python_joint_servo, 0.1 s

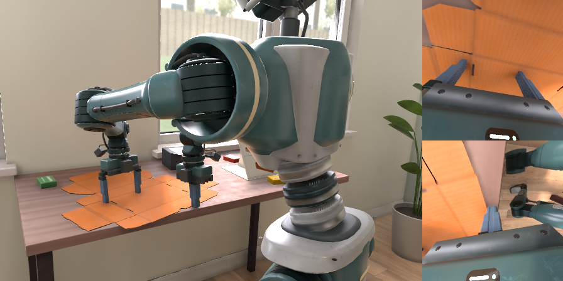R joints 86 23 -117 111 -98 65 -1, 327 -62 13, -10 0 -100, -100 0 10, 0. L joints 79 7 -103 53 94 -76 45, 537 55 15, -11 0 -99, 0 -100 0, 110. Torso joints 344. Base. Camera -316 641 410, 63 -75 -20, -76 -65 4
right.servo_j([1.499, 0.396, -2.041, 1.930, -1.714, 1.134, -0.013])
right.gripper.move(0.000)
left.servo_j([1.371, 0.126, -1.798, 0.916, 1.647, -1.328, 0.791])
left.gripper.move(0.110)
torso.move(0.344)
base.move(0.000, 0.000, 0.000)

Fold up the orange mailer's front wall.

right.servo_j([1.504, 0.397, -2.037, 1.908, -1.714, 1.136, -0.025])
left.servo_j([1.343, 0.103, -1.808, 0.866, 1.645, -1.319, 0.769])
torso.move(0.343)
